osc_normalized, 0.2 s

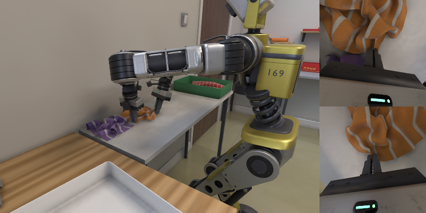R 453 37 17, 9 30 -95, 96 -27 1, 4. L 472 187 15, 1 -17 -99, -100 -3 -1, 3. Base. Camera -150 805 413, 57 -75 -35, -79 -61 1

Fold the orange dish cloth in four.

[0.005, -0.001, 0.000, 0.005, 0.005, 0.002, 0.91, 0.003, 0.000, 0.000, 0.000, 0.000, 0.000, 0.91, 0.000, 0.000, 0.000]
